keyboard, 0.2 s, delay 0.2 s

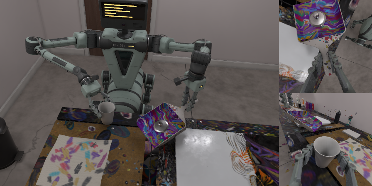R -117 790 791, 60 37 -71, -77 0 -64, 70. L 248 721 776, -4 100 -2, -50 -1 87, 23. Camera 873, 3 65 76, 100 -5 0

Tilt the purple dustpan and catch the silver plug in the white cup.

R> d25 x1 L> d16 r11 s6 i1 e7 l3 x10
